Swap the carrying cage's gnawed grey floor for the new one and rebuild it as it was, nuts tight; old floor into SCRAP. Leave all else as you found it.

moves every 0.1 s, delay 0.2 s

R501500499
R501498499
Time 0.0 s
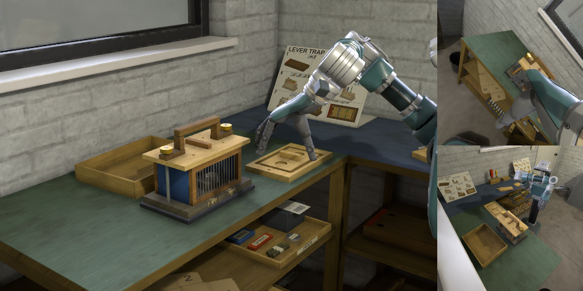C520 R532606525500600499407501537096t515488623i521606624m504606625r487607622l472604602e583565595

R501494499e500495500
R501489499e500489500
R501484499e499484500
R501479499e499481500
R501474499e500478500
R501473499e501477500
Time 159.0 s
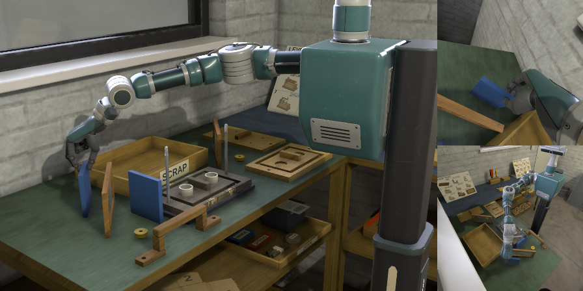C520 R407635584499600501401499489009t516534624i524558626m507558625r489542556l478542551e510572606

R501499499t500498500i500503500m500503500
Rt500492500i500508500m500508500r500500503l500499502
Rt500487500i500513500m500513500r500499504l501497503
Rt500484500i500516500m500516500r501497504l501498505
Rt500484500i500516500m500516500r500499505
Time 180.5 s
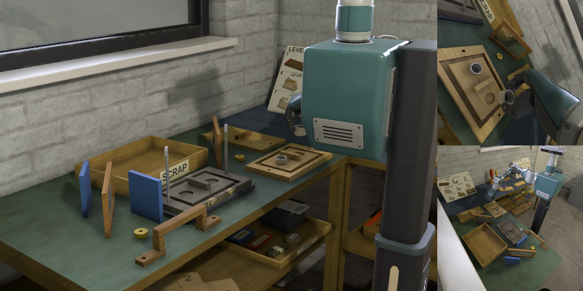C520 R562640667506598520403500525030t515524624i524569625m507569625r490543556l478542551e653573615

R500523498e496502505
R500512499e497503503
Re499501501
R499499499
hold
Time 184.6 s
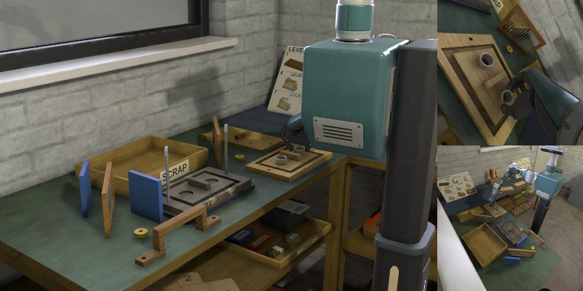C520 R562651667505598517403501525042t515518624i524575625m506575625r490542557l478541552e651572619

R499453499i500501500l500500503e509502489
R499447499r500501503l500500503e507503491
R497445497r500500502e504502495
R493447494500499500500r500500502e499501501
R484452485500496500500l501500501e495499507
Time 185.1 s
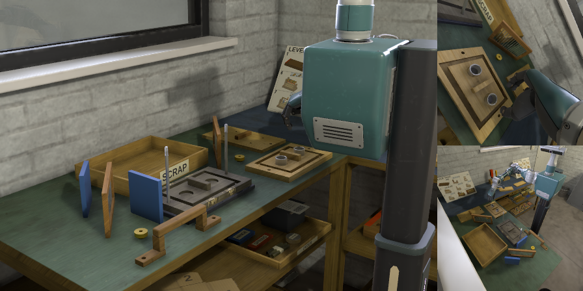C520 R562629667505598518403501525049t515515624i524579625m506579626r490541564l478540557e654573615

R476461476500492500500r500499501e491499512
R467475468500486501500
R462488464500482501500l500499501
R460496461501481501500
R460499461501482502500
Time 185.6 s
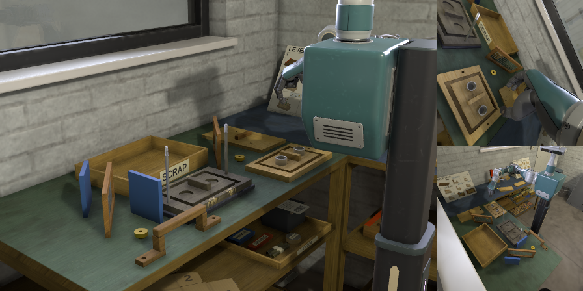C520 R551609657502598519401500510049t515515624i524579625m506579626r490540566l479540559e649571621

R460500460500483502500
R460500460500484502500
R460500460500484501500
R460500461501483501500
R460499461501483502500
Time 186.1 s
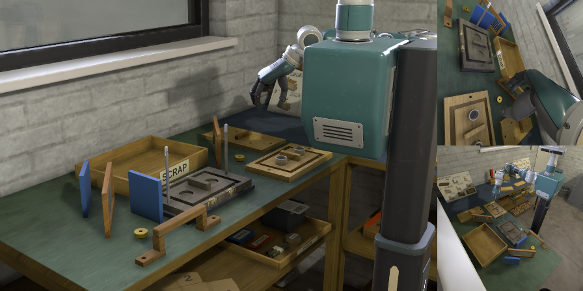C520 R530609637494598519402498480049t515515624i524579625m506579626r490540566l478539559e635566634

R460499460500483502500
R461499460500483502500
R461500460501483501500e450489519
R461500461501484501500e448488516
R461500461501483502500e444488511
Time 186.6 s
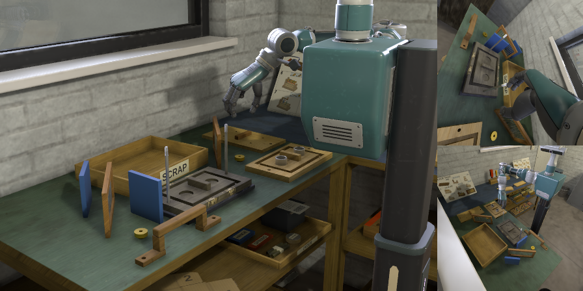C520 R511609620487598517411496454049t515515624i524579625m506579626r490540566l478539559e617562645

R461502461500481502500e445493508
R462507461500479502500e446496505
R467520466500484502500
R473533472501490501500
R484544482
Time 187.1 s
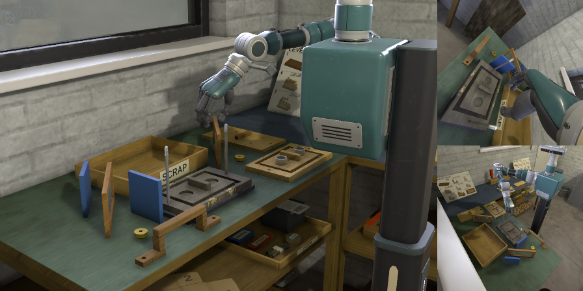C520 R491610600480597513431495428049t515515624i524579625m506579626r490540566l478539559e587557651

R492550490
R499550496e491520499
R501544498
R501535498
R501527498
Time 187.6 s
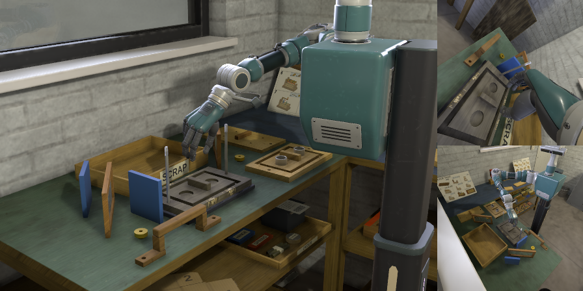C520 R483634592478597512437495422049t515515624i524579625m506579626r490540566l478539559e572567650

R500515499
hold
hold
R501499498500499500500
hold
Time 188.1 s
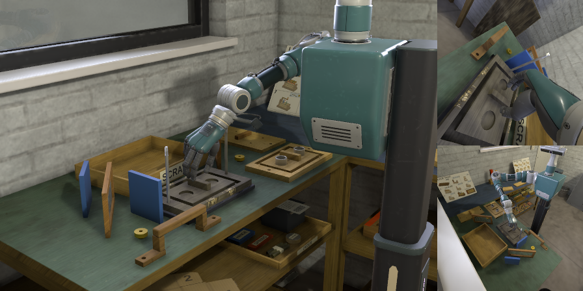C520 R482644592478597512437495422049t515515624i524579625m506579626r490540566l478539559e571571650

hold
R501506500t500503500i500497500m500497500
R502513500t500505500i500491500m500495500
R502517500t500505500i500495500m500495500
R501515499t500505500i500495500m500495500
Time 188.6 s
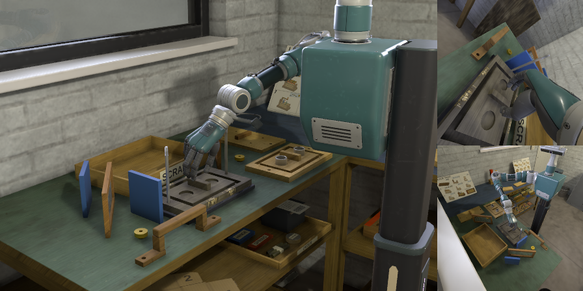C520 R483645592478597511438495422046t515516624i524577625m506577625r490540566l478539559e571572649

R500509498t500504500i500496500m500495500
Rt500504500m500496500
Rt500502500i500498500m500499500
Rt500508499i499496499m500496499r500500499l501500499
Rt500502500i500499500m500499500r500501500l501500500
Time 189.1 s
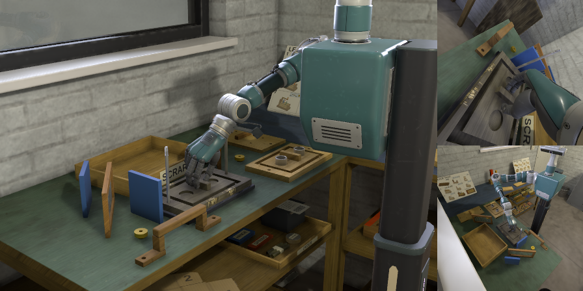C520 R483650593478597511438495422031t515523625i524569626m506570625r490540566l478539559e570574649

Ri500501500
Rr500500501l500500501
R501500499
hold
hold
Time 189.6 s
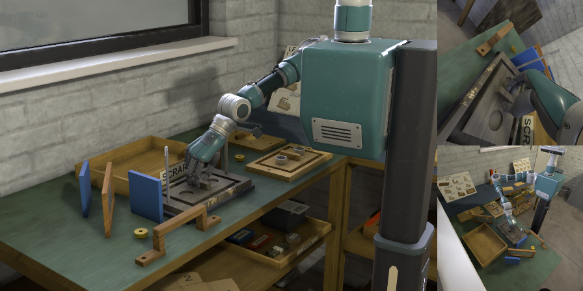C520 R483650593478597511438495422028t515526624i524568625m506568625r490540566l479539560e570574649

hold
Rt500506500i500495500m500494500
R500500498t500512500i500489500m500488500
Rt500503499i500497500m500498499
R500501498t501511497i499495499m500495498r500500498l500500498
Rt502520493i498493497m499492496r500500497
Rt503526489i498488495m499488494r500500497l501500497
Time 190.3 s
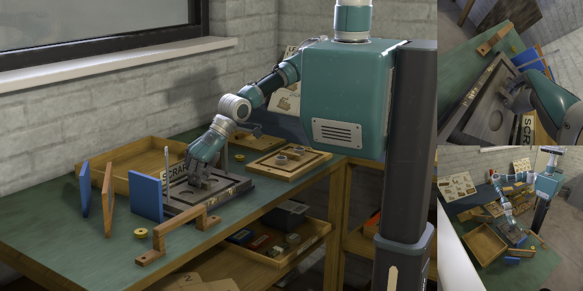C520 R483650593478597511438495422016t515532624i524562626m507562625r490540566l479539560e570574649

Rm499489495r500500497
Rt503525490i499487496m499487495r500500497l501501497
Rr500500497
Rr500500497l500500498
Rm500488494r500500497l500500498
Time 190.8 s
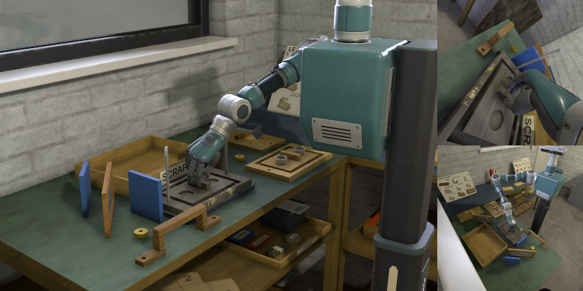C520 R483650593478597511438495422011t515535624i524561625m506561625r490540561l479540555e570575649

R501498499
R501495499t503525489r500501498l500501498
R501493498
R500491498
R500491498r499501499l500501499
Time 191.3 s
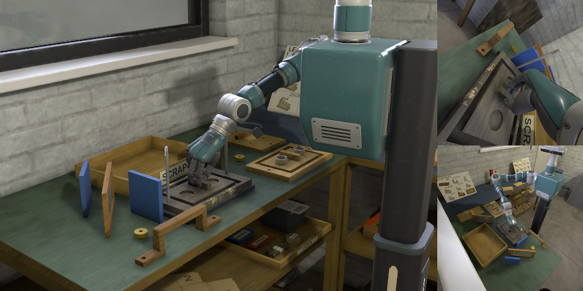C520 R483650593478597511438495422011t516535624i524561625m506561625r491541558l479541552e571574649

R500491498
R501490498
R501490498r500501499
R501491498
R500492498
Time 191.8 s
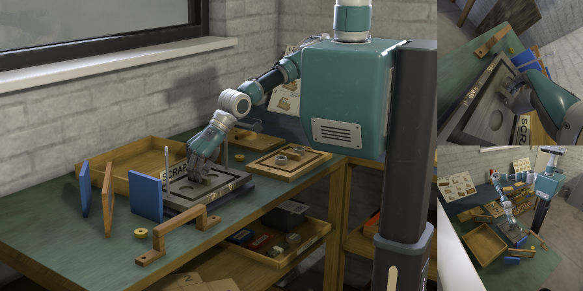C520 R483646593478597511438495422011t516535624i524561625m506561625r490542557l478542551e571572650

R500492498
R500492498
R501492498
R501492498
R501492498
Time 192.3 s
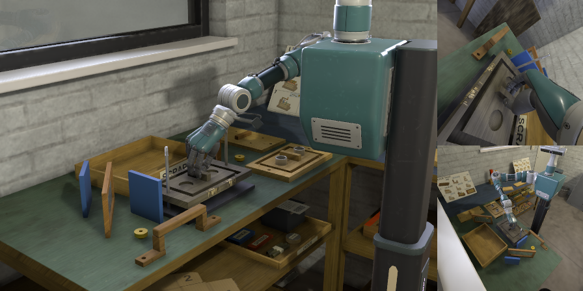C520 R483643593478597511438495422011t516535624i524561625m506561625r490542556l478542551e572571650

R500492498
R500492498e499493500
R501492498
R501492498
R501492499
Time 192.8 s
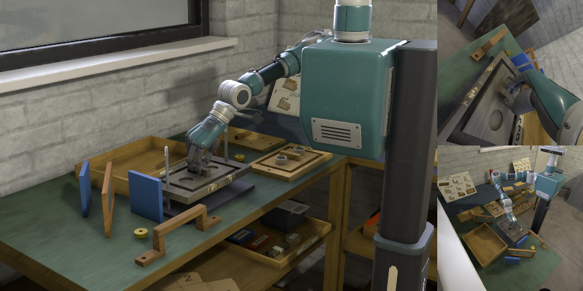C520 R483640593478597511438495422011t516535624i524561625m506561625r490542556l478542551e572569650

R500492498
R501492498
R501492498
R500492498
R500492498
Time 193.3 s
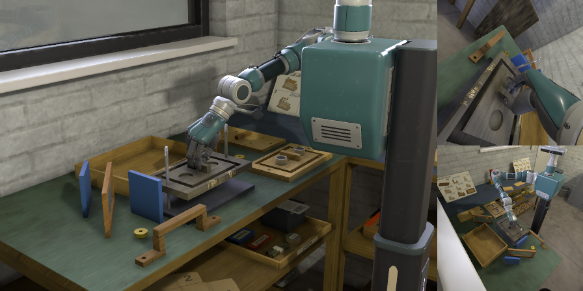C520 R483637593478597511438495422011t516535624i524561625m506561625r490542556l478542551e573567650

R500492498
R501491498
R501492498
R501492498
R501492499
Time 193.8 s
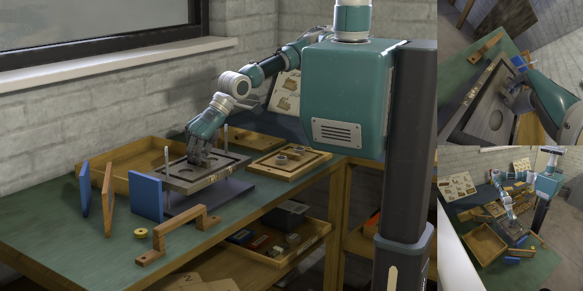C520 R483634592478597511438495422011t516535624i524561625m506561625r490542556l478542551e573566650

R500492498t501524490i497487495m499487494r500501499
R500492498
R500492498
R501492499
R501492499
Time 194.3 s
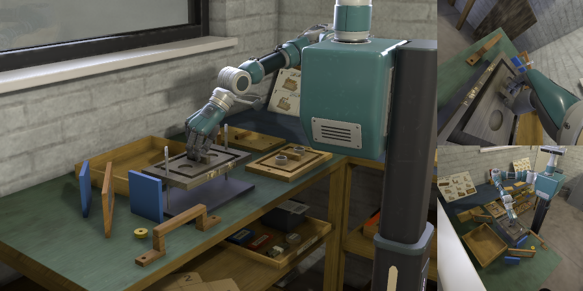C520 R483630592478597511438495422011t515535624i523561625m506561625r490543556l478542551e573565650

R501492498
R500492498
R500492498
R500492498
R501492498
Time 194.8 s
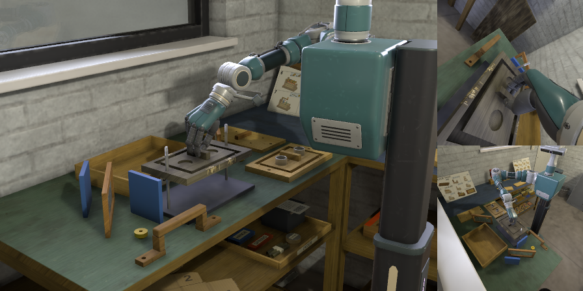C520 R483627593478597511438495422011t515535624i523561625m506561625r490543556l478542551e574564650

R501492498
R501492498
R501492498
R500492498
R500492498
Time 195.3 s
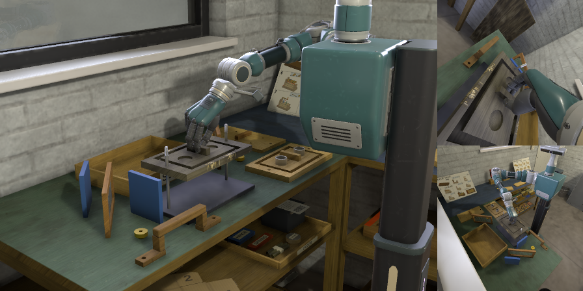C520 R483624593478597511438495422011t515535624i523561625m506561625r490543556l478542551e574562650

R500492498
R501492498
R501492498
R501492498
R500492499
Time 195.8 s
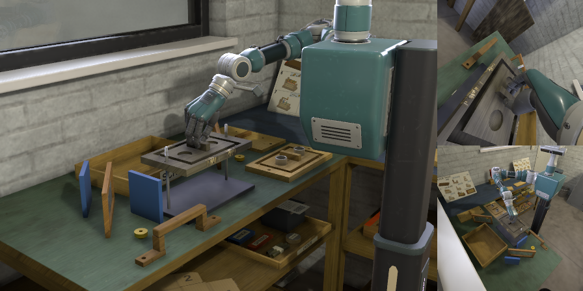C520 R483622592478597511438495422011t515535624i523561625m506561625r490543556l478542551e575562650

R500492499
R500492498e501494500
R501492498
R501492498
R501492498
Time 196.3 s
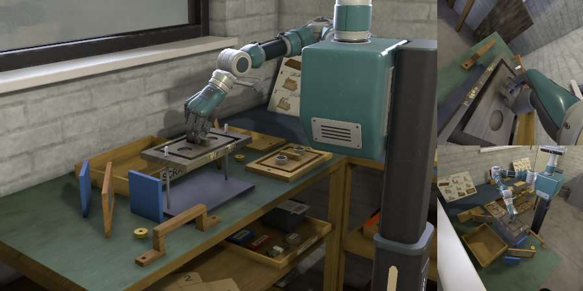C520 R483618593478597511438495422011t515535624i523561625m506561625r490543556l478542551e575559650

R500491498
R500492498
R500492498
R501492498
R501491498
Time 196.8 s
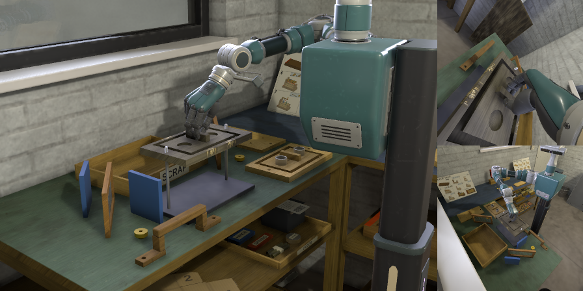C520 R483615593478597511438495422011t515535624i523561625m506561625r490543556l478542551e575558650

R501492498
R500492498
R500492499
R500492499
R501492498
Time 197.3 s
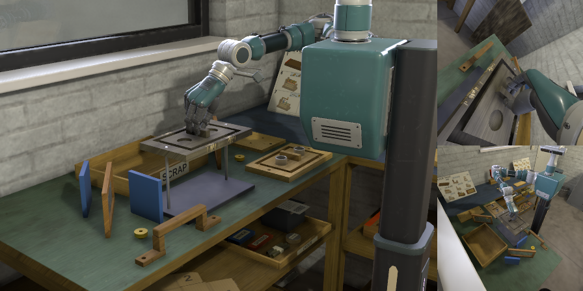C520 R483612593478597511438495421011t515535624i523561625m506561625r490543556l478542551e575557650

R501492498
R501492498
R500492498
R500492498
R500492498
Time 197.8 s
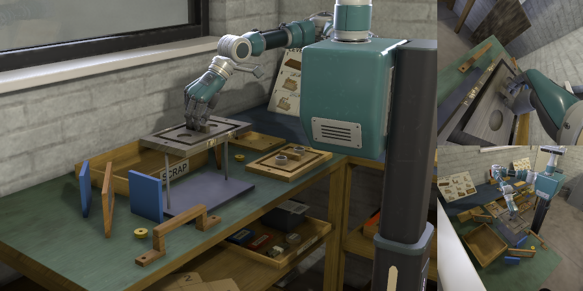C520 R483609593478597511438495422011t515535624i523561625m506561625r490543556l478542551e576556650

R501492498
R501492498
R501492498
R500492498
R500494498
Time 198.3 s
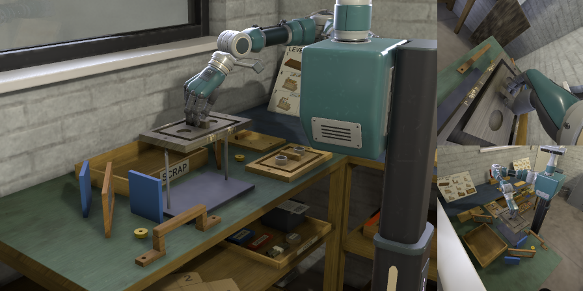C520 R483606592478597511438495422011t515535624i523561625m506561625r490543556l478542551e576555650

R500496498
hold
hold
R497492503
R492487509
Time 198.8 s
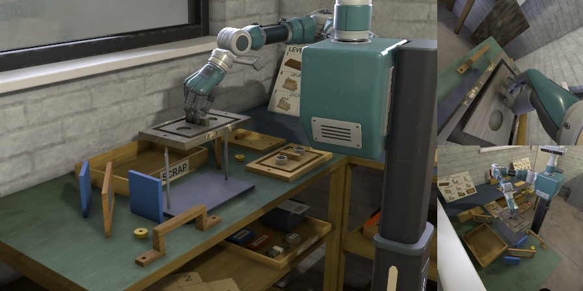C520 R483605593478597511438495422011t515535624i523561625m506561625r490543556l478542551e576555650

R483489519t500524490i499488495m499486493e495498499
R476495526e491501499
R471497531501499501500e486503498
R470498533501498501500e484506498
R470498533e481505497
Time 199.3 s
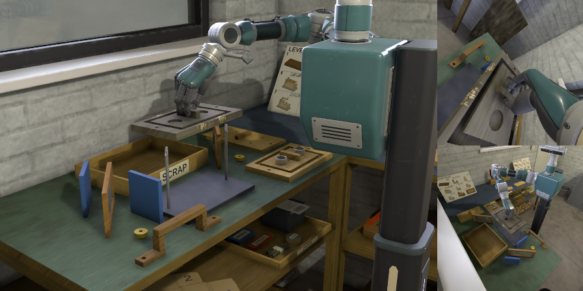C520 R473602603478597511439495421011t514535624i523561625m506561625r490543556l478542551e572555649

R471498533501499501500
R471497532501499501500
R471497532
R470498533501499500500
R470500533e470504490
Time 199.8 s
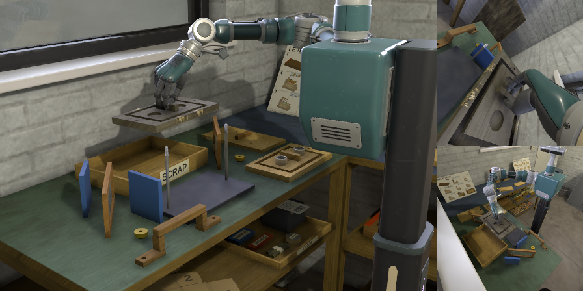C520 R458602621477597511441495420011t514535624i523561625m506561625r490543556l478542551e562558647

R471505531501498501500e469505488
R473512529502498501500
R479523524
R485532518
R492540509
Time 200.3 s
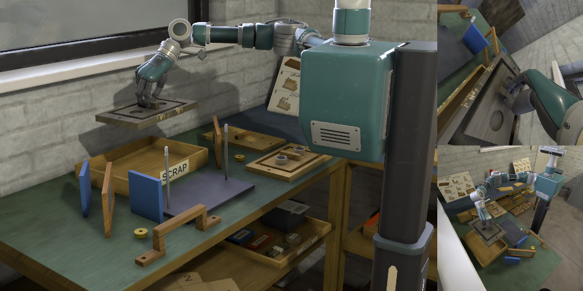C520 R444606636476596511443496418011t514535624i523560625m506561625r490543556l478542551e549561643

R497543503e492524494
R500544499e494521495
R501544499e494522494
R502546498e494526493
R501543498t502524490i498489496e492524492
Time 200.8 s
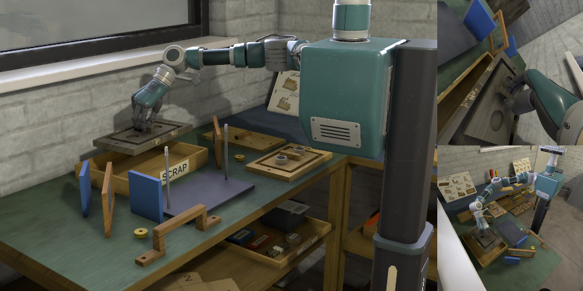C520 R441630641476596512443496418011t514535624i523560625m506561625r490543556l478542551e543574639

R501540497
R501534498
R501525498
R502517498
R502508498
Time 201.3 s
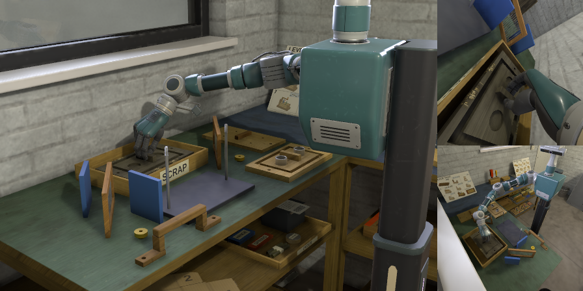C520 R441650641476596512443496418011t514535624i523561625m506561625r490543556l478542551e540585635

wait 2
Rt502519493i499491497m500489495
Rt500506498i500497499m500496498
R501497498t500499500i500501500m500501500
R501495498t500499500
R501494499t500499500i500502500m500502500
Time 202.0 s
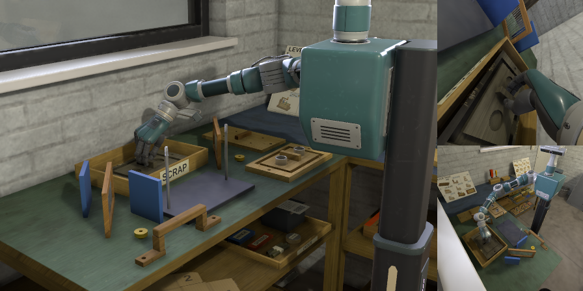C520 R441653640476596512443496418013t514534624i523561625m506561625r490543556l478542551e540586635

R501493499t500499500i500502500m500502500
R501488499t500494500i500506500m500506500r500499501l500499501
R500484498t500492500i500507500m500506500r500499502l500499504
R500488498t501494500i500504500r500499505l500499503
R501495498t501497500i501502500r500499504l501499506
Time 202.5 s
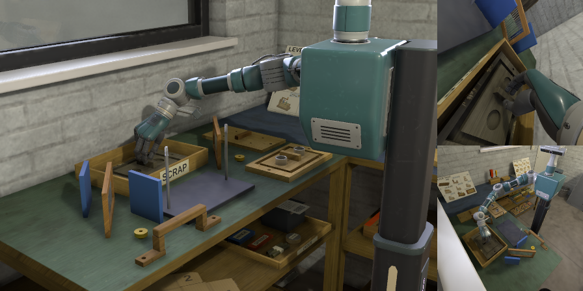C520 R441649641476596512443496418022t514529624i523566625m506566625r490542556l478541552e540584636

Rr500499507
Rr500499505
R501497499t500503500i500499500m501498500r500499504l500499502
R501486499t500502500i499500500m501499500
R502473499t501511498i499496500m500495499r500500499l500500499e502484505
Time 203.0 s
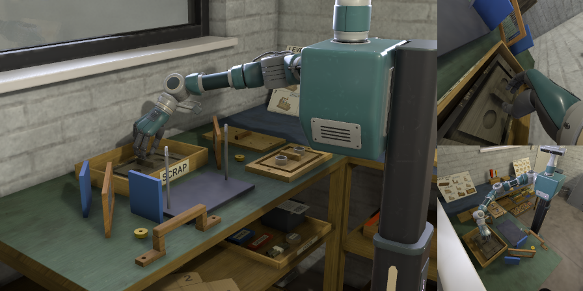C520 R441647641476596512443496418030t515525624i524570625m506569625r490540565l479540558e541583636

R507461499t500501500i500497500m500498500r500500501l500500501e509477510
R516456500t500507498m500496499r500501500l501500500e517476515
R530462503t499496501m500501501r500500501l500500501
R542472505t500504499i500498499m500498499
R551484506499501500500t501513496i499493498m499493497r500500497l500500498
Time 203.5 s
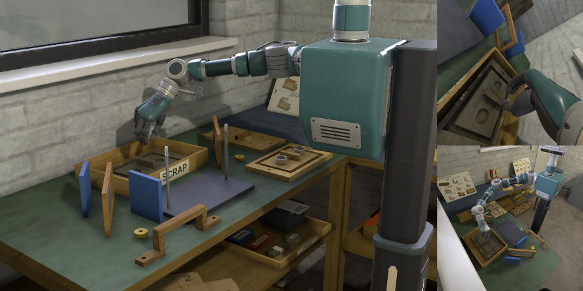C520 R443633641476596512443496418020t515531623i523566625m506565625r490540566l479539559e546575641

R554492506t500497501i500500501m500501501r499500500l501500500
R555499506499501499500l500500501e551495512
R554500506499501499500r500500502l500500501
R554500506
R554500507500501499500
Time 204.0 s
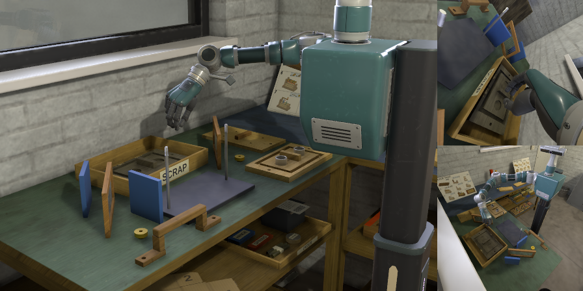C520 R471625645476596512441496419020t515530624i523565626m506565625r490540565l479539560e577569651

R555500507500501499500
R555500507499501499500
R555499507e548494492
R554499507
R554500506500501499500
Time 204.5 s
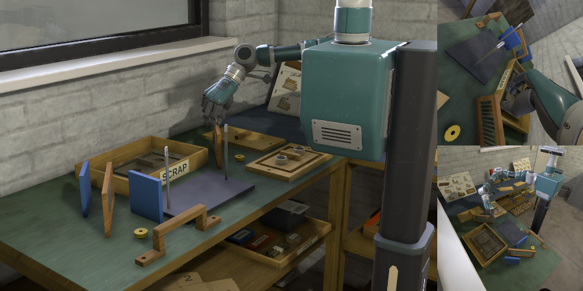C520 R499625649477597512440495420023t515528624i523565626m506566626r490540566l479539560e604569649

R555501506
R555499507499501500500
R555499507499501500500
R554501507
R553505506500501499500
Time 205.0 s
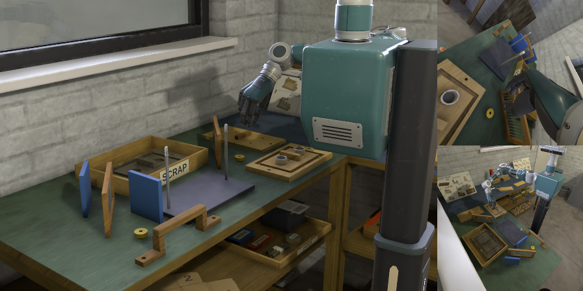C520 R527625653477597511439495421023t515528624i523565626m506566626r490540566l479539560e627565639

R549516506
R542527505
R528536503
R515539501
R506535500500500499500
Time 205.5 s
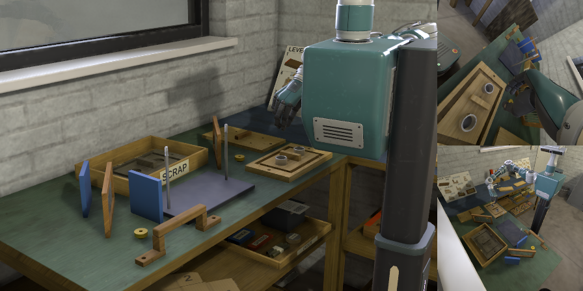C520 R552633656477597512438495422023t515528624i523565626m506566626r490540566l479539560e640562631

R502526499
R501514499
R500504498
hold
hold
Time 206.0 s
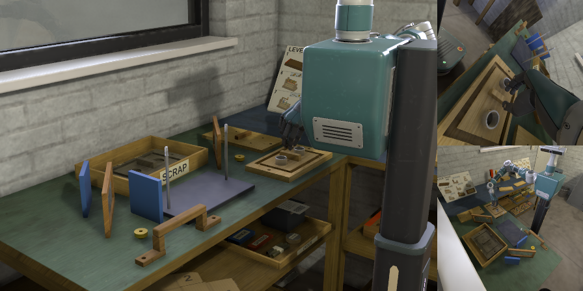C520 R554647657478597511438495422023t515528624i523565626m506566626r490540566l479539560e637563633

R500506499
R499514499
R499518499
R500515499500500500500
R500509498
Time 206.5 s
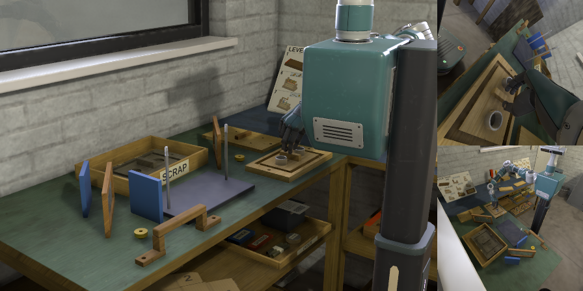C520 R554651657478597512438495422023t515528624i523565626m506566626r490540566l479539560e635564634

hold
hold
hold
Rt500505500i500494500m500494500
hold
R501500499t500505500i500494500m500494500
